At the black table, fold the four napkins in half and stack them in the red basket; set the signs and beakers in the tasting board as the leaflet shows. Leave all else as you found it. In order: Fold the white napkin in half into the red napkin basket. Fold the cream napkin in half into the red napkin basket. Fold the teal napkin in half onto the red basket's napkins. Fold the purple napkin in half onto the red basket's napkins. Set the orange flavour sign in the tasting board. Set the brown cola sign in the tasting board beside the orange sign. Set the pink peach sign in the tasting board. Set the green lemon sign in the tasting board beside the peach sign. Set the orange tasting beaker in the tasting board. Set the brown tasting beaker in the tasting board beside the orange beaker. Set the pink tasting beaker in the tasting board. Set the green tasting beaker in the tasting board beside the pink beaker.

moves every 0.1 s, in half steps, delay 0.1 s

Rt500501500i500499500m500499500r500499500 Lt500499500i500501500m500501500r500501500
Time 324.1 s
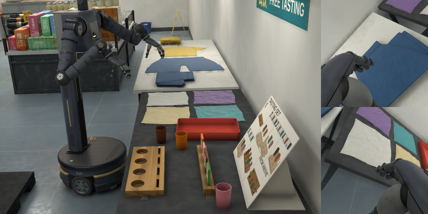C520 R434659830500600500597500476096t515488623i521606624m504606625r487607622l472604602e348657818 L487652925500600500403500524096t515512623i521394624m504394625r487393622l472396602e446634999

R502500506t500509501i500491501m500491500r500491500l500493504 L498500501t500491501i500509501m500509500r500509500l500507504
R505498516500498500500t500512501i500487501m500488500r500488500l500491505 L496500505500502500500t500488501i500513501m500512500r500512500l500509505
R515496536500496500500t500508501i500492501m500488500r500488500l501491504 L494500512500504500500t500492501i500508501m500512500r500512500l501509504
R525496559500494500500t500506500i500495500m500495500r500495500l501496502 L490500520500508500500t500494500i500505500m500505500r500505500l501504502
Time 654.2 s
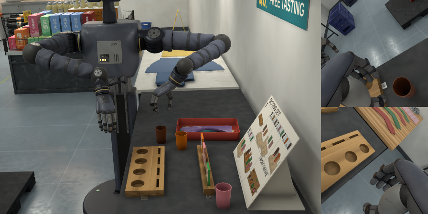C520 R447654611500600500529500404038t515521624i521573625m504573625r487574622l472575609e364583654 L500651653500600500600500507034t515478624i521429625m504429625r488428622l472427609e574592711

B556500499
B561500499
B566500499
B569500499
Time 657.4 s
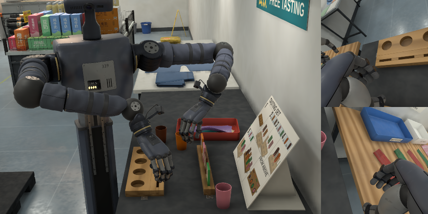C520 R502654519500600501570501429038t515521624i521573625m504573625r487574622l472575609e408583518 L529651581500600500585500552034t515478624i521429625m504429625r488428622l472427609e567591666

B500500554
R498500497 B500500543
L498500497 B500500532
R498500497 B500500520
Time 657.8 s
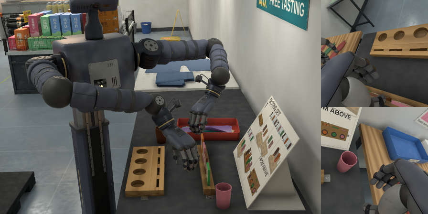C520 R520654532500600501581500441038t515521624i521573625m504573625r487574622l472575609e427583516 L537651598500600500575500566034t515478624i521429625m504429625r488428622l472427609e560591689

B499500509
R496500498 B496500509
L499498498 B490500520
R500498503 B484499536
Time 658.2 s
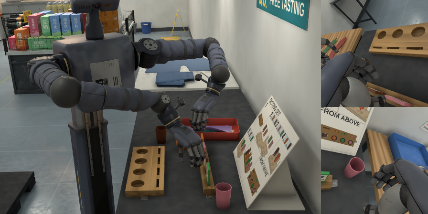C520 R524654536500600501583501445038t515521624i521573625m504573625r487574622l472575609e432583516 L538651602500600500573500569034t515478624i521429625m504429625r488428622l472427609e558592695

B478499549
L500500510 B473498559
B469498567
R498498501 B466498572
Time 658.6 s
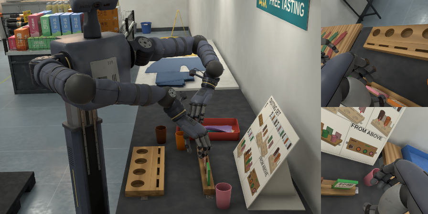C520 R531654557500600501590501457038t515521624i521573625m504573625r487574622l472575609e443583525 L536651624500600500563500578034t515478624i521429625m504429625r488428622l472427609e543592718

B465497573
L497498500 B466497574
B468498569
B471498561
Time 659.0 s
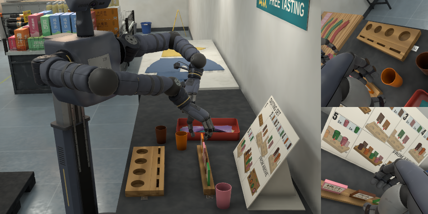C520 R536654593500600501598500478038t515521624i521573625m504573625r487574622l472575609e458583542 L526651660500600500544500590034t515478624i521429625m504429625r488428622l472427609e512591753

B475498553
B480499543
L502500496 B486499528
R501502494 B493499515
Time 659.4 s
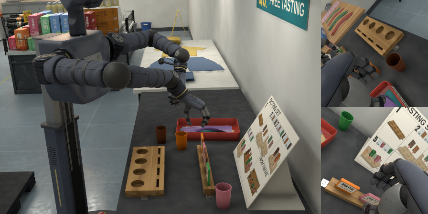C520 R534654620500600500600500494038t515521624i521573625m504573625r487574622l472575609e465583556 L513651684500600500528500596034t515478624i521429625m504429625r488428622l472427609e485591773

L504500495
hold
hold
hold
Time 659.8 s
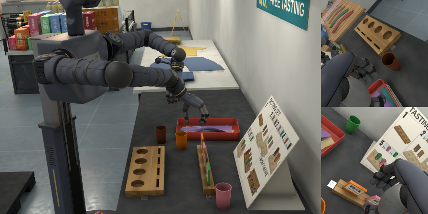C520 R534654623500600500600500496038t515521624i521573625m504573625r487574622l472575609e466583558 L511651686500600500526500597034t515478624i521429625m504429625r488428622l472427609e481592775

hold
hold
hold
B500500500
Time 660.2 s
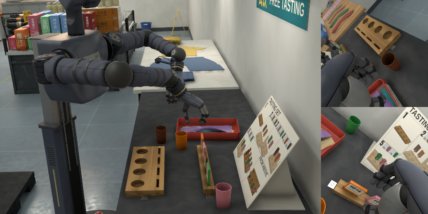C520 R534654623500600500600500497038t515521624i521573625m504573625r487574622l472575609e466583558 L511651687500600500526500597034t515478624i521429625m504429625r488428622l472427609e480592776

Rt500498500i500503501
Rt500491502i501511502m500506501r500493497l500498500
Rt500480502i502522502m501517502r501477485l503483495
Rt500474500i502524500m502527501r502468465l507466478
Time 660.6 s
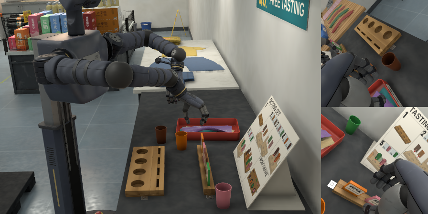C520 R534654623500600501600500497043t515518625i521577626m504575625r487572621l472575609e466583558 L511651687500600500526500597034t515478624i521429625m504429625r488428622l472427609e480592776

Rt501477497i502520497m502526499r502477456l506468460
Ri501511497r502490466l503485460
Rr501499484l500498474
hold
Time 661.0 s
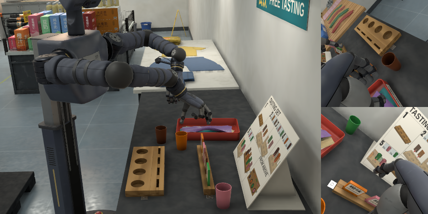C520 R534654623500600501600500497096t515490624i523604625m506605626r490540575l479538571e466583558 L511651687500600500526500597034t515478624i521429625m504429625r488428622l472427609e480592776

Rt499500500i500499500m500499499r500501495l500500496
Rt500508501i500488501m500491500
R503502500t500511501i500485501m500488500
R504504502t500512501i500487500m501488500
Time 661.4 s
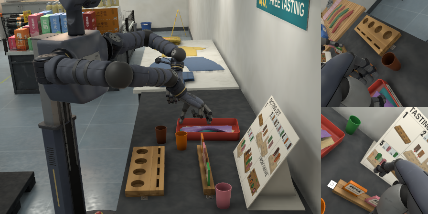C520 R534654623500600501600500497096t515490624i523601625m506603625r490540567l478539560e466583558 L511651687500600500526500597034t515478624i521429625m504429625r488428622l472427609e480592776

R505506504t500512500i500489500m501488500
R508508504t500512500i500488500m500488500
R511510504500498500500t500512500i500488500m500488500
R512512503t500512500i500488500m500488500
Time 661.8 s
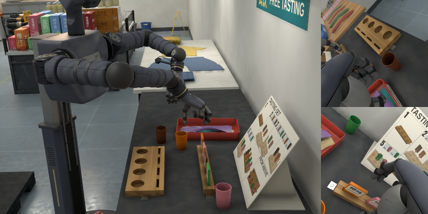C520 R535655624500600501600500497064t515506624i523583625m507587625r490540566l478539559e467584559 L511651687500600500526500597034t515478624i521429625m504429625r488428622l472427609e480592776

R512514503t500511500i500488500m500488500
R514516505t500510500i500495500m500488500
R514516505t500510500i500495500m500495500
R514516505499498498500t500503500i500497500m500495500
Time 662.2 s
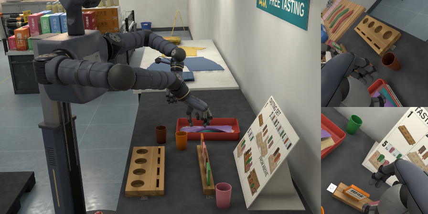C520 R538658624499600500600501497035t515520625i523569626m506571625r490540566l478539559e468587561 L511651687500600500526500597034t515478624i521429625m504429625r488428622l472427609e480592776

R511518504t500504500m500497500
R510518503t500502499i500498499
R508520504t500508498i500496499m500496499r500500498l501500499
R507520502t500502500i500499500m500499500r499500500l501500500
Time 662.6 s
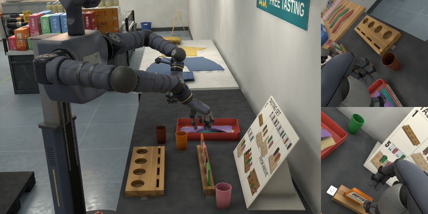C520 R541662625500600500600500498026t515526624i523566625m506566625r490540566l478539559e469590563 L511651687500600500526500597034t515478624i521429625m504429625r488428622l472427609e480592776

R503522500t500504499i500498500m500497499r500500499l500500499
R502522499t500497501i500502501m500501500r500500501l500500501
R500522500t500498500e502508506
R500522500t500498501
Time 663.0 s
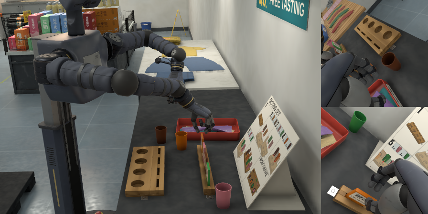C520 R542667626500600500600500498019t515530624i523564625m506564625r490540565l479539559e470593565 L511651687500600500526500597034t515478624i521429625m504429625r488428622l472427609e480592776

R498520501
R498522501
R500522500
R502520499
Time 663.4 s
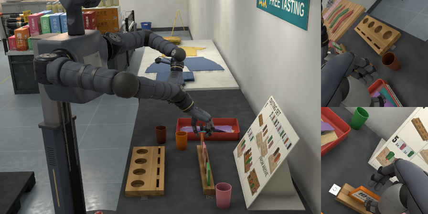C520 R542671626500600500600500498023t515528624i523566626m506565625r490540566l479539560e470595566 L511651687500600500526500597034t515478624i521429625m504429625r488428622l472427609e480591776

R499518498
R499516498
R500514500
R500510500
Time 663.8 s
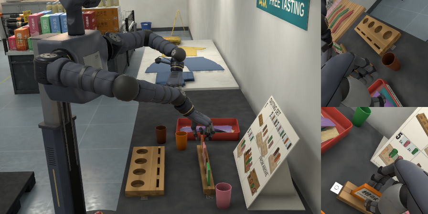C520 R542675626500600500600500498023t515528624i523566626m506565625r490540566l479539560e470598566 L511651687500600500526500597034t515478624i521429625m504429625r488428622l472427609e480591776

R500506500
hold
hold
Rt500502500i500498500
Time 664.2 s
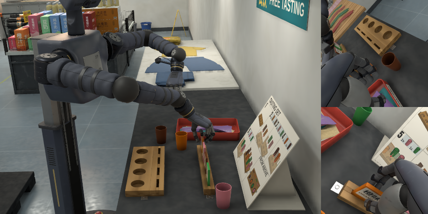C520 R542677626500600500600500498023t515528624i523566626m506565625r490540566l479539560e470599567 L511651687500600500526500597034t515478624i521429625m504429625r488428622l472427609e480591776

Rt500506500i500494500m500496500
Ri500494500
Rt500505500i500493500m500495501
Rt500505500i500493499m500495500
Rt500504500i500493500m500495500
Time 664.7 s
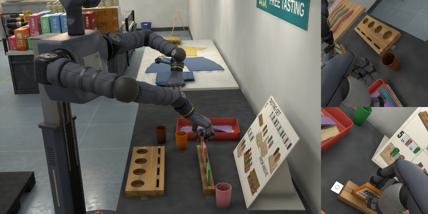C520 R542677626500600500600500498012t515534625i523559626m506561625r490540566l479539560e470599567 L511651687500600500526500597034t515478624i521429625m504429625r488428622l472427609e480591776

Rt500505500i500494500m500494500
Rt500500499i500500499m500495500
hold
Rt500510497i499493498m500498498r500500499l500500499
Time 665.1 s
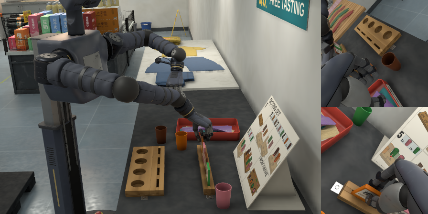C520 R542677626500600500600500498006t515535625i524555626m507556626r490540566l479539560e470599567 L511651687500600500526500597034t515478624i521429625m504429625r488428622l472427609e480591776

Rt501518495i498490498m499496497r500500497l500500497
Rt502521493i497488497m499493496l501500497
Rr500500497
Ri497488495r500500497l501501498
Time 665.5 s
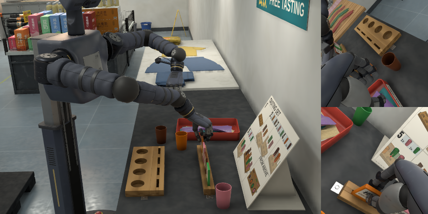C520 R542677626500600500600500498004t515537625i524554627m506555625r490540564l479539557e470599567 L511651687500600500526500597034t515478624i521429625m504429625r488428622l472427609e480591776

Rl501500498
Rr500500497l500500498
Rr500500497l500500498
hold
Ri498488495r500501497l500501498
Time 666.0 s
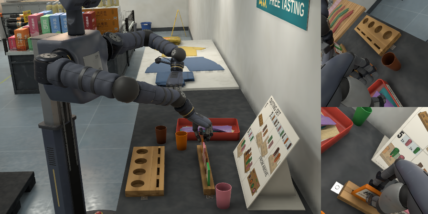C520 R542677626500600500600500498003t515537625i523554626m506555625r490540560l479540554e470599567 L511651687500600500526500597034t515478624i521429625m504429625r488428622l472427609e480591776

hold
R499498498
R499492498r499501499l500501499
R500486500
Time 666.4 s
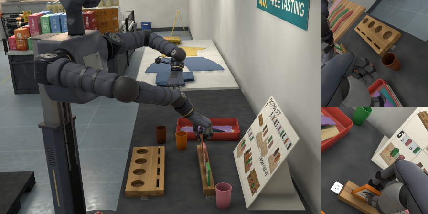C520 R542677625500600500600500498003t515537625i525554626m506555625r490541557l479541552e470599567 L511651687500600500526500597034t515478624i521429625m504429625r488428622l472427609e480591776

R498484501
R498484501i496487495r500501499
R500482500e503484500
R500480500e503482500
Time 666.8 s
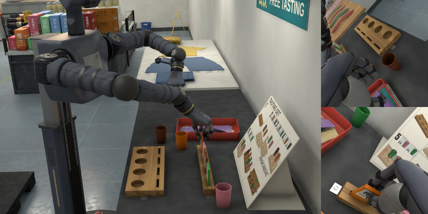C520 R542674626500600500600500498003t515537625i525554626m506555625r490542556l478541551e470597566 L511651687500600500526500597034t515478624i521429625m504429625r488428622l472427609e480591776

R497478500e499484496
R493476501e497484490
R490474500e497482490
R487478500
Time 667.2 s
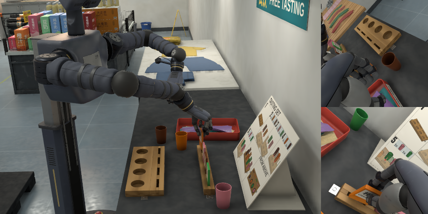C520 R541669626500600500600500498003t515537625i524553626m506555625r490542556l478541551e470594565 L511652687500600500526500597034t515478624i521429625m504429625r488428622l472427609e481592776

R486482498
R476494496
R469496489
R460500481
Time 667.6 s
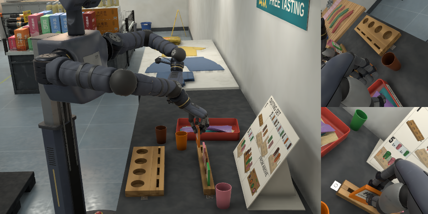C520 R537666625500600500600500498003t515537625i524553626m506555625r490542556l478541551e469591562 L511651687500600500526500597034t515478624i521429625m504429625r488428622l472427609e480592776

R450500471t504519494m500493497r500501500
R440500465e472492454
R435500462e468492452
R431502460e462494448
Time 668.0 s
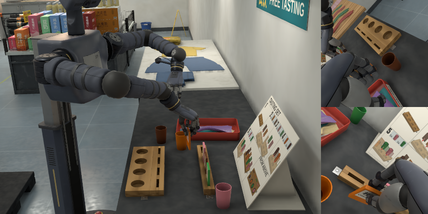C520 R526666619501600500600499498003t515537625i524553626m507556626r490543556l478541551e464590554 L511651687500600500526500597034t515478624i521429625m504429625r488428622l472427609e480591776

R429502457e457492445
R430500458
R434500460
R440500465
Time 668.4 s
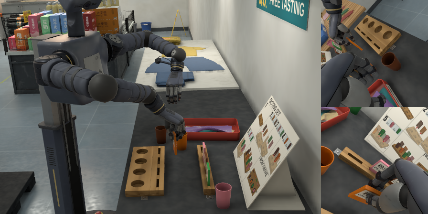C520 R510666610501600500600499498003t515537625i524553626m507556626r490543556l478541551e454589543 L511651687500600500526500597034t515478624i521429625m504429625r488428622l472427609e480593776

R444504470
R453504478
R465502487
R475502494i496487494
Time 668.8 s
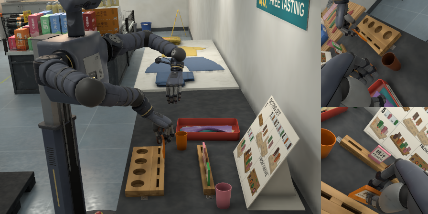C520 R499667605500600500600500498003t515537625i524553626m507556626r490543556l478541551e446590535 L511651687500600500526500597034t515478624i521429625m504429625r488428622l472427609e480592776

R480506497e492498493
R484508499
R490510500
R493510501
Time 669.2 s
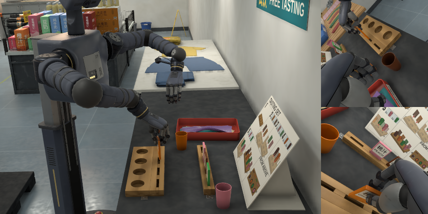C520 R495668604500600500600500498003t515537625i523553626m507556626r490543556l478541551e443590533 L511651687500600500526500597034t515478624i521429625m504429625r488428622l472427609e481591776

Rt505519493
hold
hold
hold
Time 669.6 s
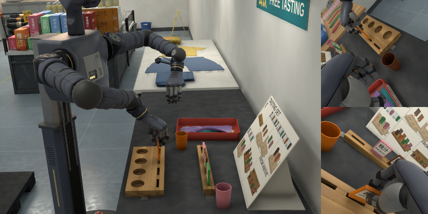C520 R495669604500600500600500498003t515537625i523553626m507556626r490543556l478541551e443591533 L511651687500600500526500597034t515478624i521429625m504429625r488428622l472427609e481591776

hold
hold
R501500502
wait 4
R500502500500502500500
R500504500498504501500
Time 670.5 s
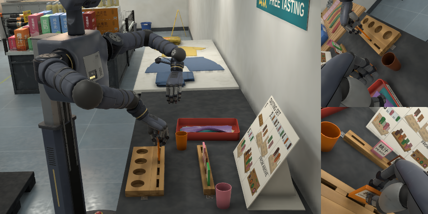C520 R495669604500600500600500498003t515537625i523553626m507556626r490543556l478541551e444591533 L511651687500600500526500597034t515478624i521429625m504429625r488428622l472427609e480591776

R500504500498506501500
R501506502498506501500
R501506502498506501500
R500506500500506500500
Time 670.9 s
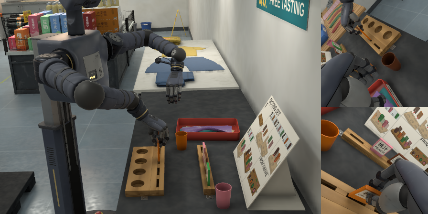C520 R495670604499600499600501495003t515537625i523553626m507556626r490543556l478541551e445593535 L511651687500600500526500597034t515478624i521429625m504429625r488428622l472427609e480591776

R500506500500506500500
R500504500498506501500
R500502500
R500502500
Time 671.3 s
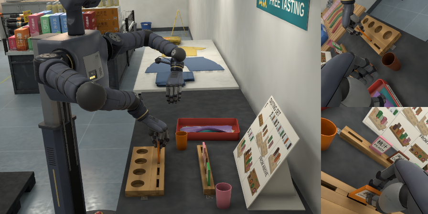C520 R495671605499600499600501490003t515537625i523553626m507556626r490543556l478541551e446594536 L511651687500600500526500597034t515478624i521429625m504429625r488428622l472427609e480591776

hold
hold
Rt506518493i497486494
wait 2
R500500500500502500500
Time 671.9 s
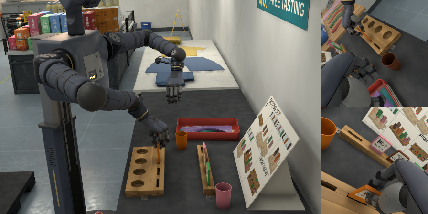C520 R495672605498600498599501490003t516536625i524553626m507555626r490543556l478541551e446594536 L511651687500600500526500597034t515478624i521429625m504429625r488428622l472427609e480591776

R499502498503502500500
R499502498503502500500
R499504498
R498504501
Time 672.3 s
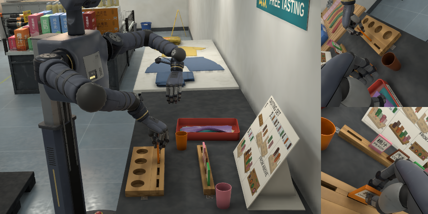C520 R495672604498600500599502488003t516536625i524553626m507555626r490543556l478541551e446595535 L511651687500600500526500597034t515478624i521429625m504429625r488428622l472427609e480591776

R498506501
R500506500
R500506500
R500508500
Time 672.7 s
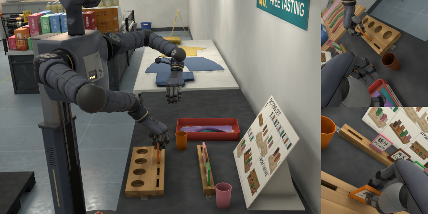C520 R495673604498600499599502488003t516536625i524553626m507555626r490543556l478541551e446596536 L511651687500600500526500597034t515478624i521429625m504429625r488428622l472427609e480591776

R500508500
R500508500
R500508500
R498508501
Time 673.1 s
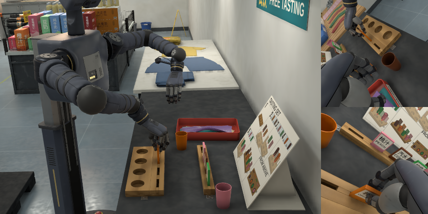C520 R495675604498600500599502488003t516536625i524553626m507555626r490543556l478541551e446597536 L511651687500600500526500597034t515478624i521429625m504429625r488428622l472427609e480591776

R498506501e503498500
R500506500
hold
R500504500
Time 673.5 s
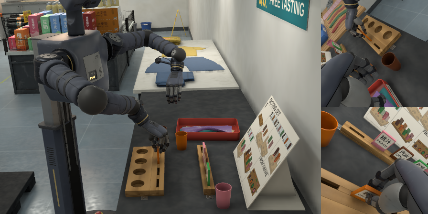C520 R495677605498600500599502488003t516536625i524553626m507555626r490543556l478541551e446597536 L511651687500600500526500597034t515478624i521429625m504429625r488428622l472427609e480592776

hold
R499502498
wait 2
R500502500
hold
R500504500
hold
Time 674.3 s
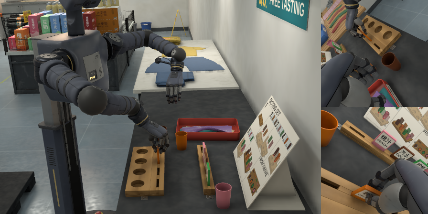C520 R495677605498600500599502488003t516536625i524553626m507555625r490543556l478541551e446598536 L511651687500600500526500597034t515478624i521429625m504429625r488428622l472427609e480592776

hold
R500506500
hold
R500500500
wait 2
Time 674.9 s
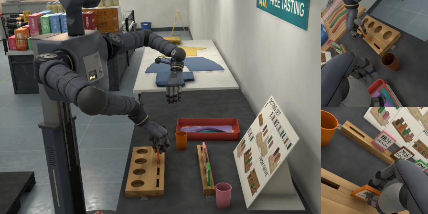C520 R495677605498600500599502488003t516536625i524553626m507555625r490543556l478541551e446598536 L511651687500600500526500597034t515478624i521429625m504429625r488428622l472427609e480592776

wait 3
Rt505517494m499494497
Rt502508498i498494498m499497499
Rt500499500i500501500m500501500
Rt500499500i500502500m500502500
R499502498t500498500i500503500m501503500
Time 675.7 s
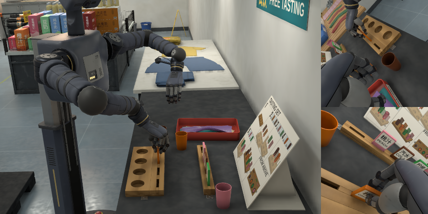C520 R495677605498600500599502488005t515535625i524554626m506556626r490543556l478541551e446598536 L511651687500600500526500597034t515478624i521429625m504429625r488428622l472427609e480592776

Rt501497500i500504500m500504500
Rt500492500i500511500m500508500r500499502l500499501
Rt500494500m500507500r500497504l501497503
Rm500505500r500497505l501498505
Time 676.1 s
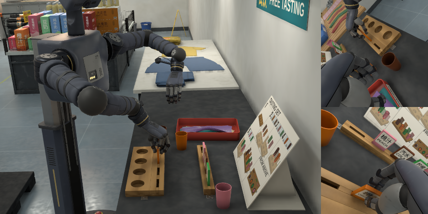C520 R495677604498600500599502488015t516531625i524559626m507561626r490543557l478541552e446598536 L511651687500600500526500597034t515478624i521429625m504429625r488428622l472427609e480592776

Ri499502500r500499506
Rl500500502
Rt500500499r500501503l500500502
Rr500500502
